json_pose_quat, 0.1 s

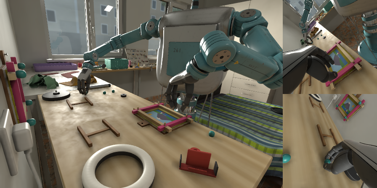R 463 -446 19, 0 0 -100, 92 38 0, 9, tips 16 35 124, 24 60 125, 6 58 125. L 462 121 89, -2 -1 -100, 27 96 -2, 23, tips 15 -27 124, 24 -66 125, 6 -66 125. Base. Camera 927 299 275, -77 -56 -30, -60 80 4
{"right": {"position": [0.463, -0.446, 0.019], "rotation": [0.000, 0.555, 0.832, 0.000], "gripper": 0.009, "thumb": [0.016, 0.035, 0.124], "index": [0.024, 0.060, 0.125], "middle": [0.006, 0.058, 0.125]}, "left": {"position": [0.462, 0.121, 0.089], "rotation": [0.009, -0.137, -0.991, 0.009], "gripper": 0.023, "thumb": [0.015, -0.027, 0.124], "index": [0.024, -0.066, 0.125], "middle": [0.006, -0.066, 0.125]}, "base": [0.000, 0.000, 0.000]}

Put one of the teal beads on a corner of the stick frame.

{"right": {"position": [0.464, -0.446, 0.041], "gripper": 0.000, "thumb": [0.016, 0.042, 0.122], "index": [0.023, 0.055, 0.124], "middle": [0.006, 0.055, 0.123]}, "left": {"position": [0.462, 0.121, 0.088], "middle": [0.006, -0.065, 0.125]}}
